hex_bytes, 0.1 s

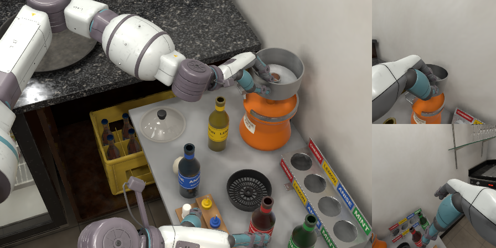R 78 848 432, 45 67 60, 86 -13 -50, 119, tips 21 -14 152, 30 130 154, 6 130 155. L 220 987 932, 70 71 -5, -35 28 -90, 0, tips 23 -48 152, 30 -67 154, 8 -66 154. Camera 1264, 0 78 63, 100 0 0

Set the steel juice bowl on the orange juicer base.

8008008008008008000008008008008008008008008008007DF81F81B80D819802FFF800800800800800800800800800
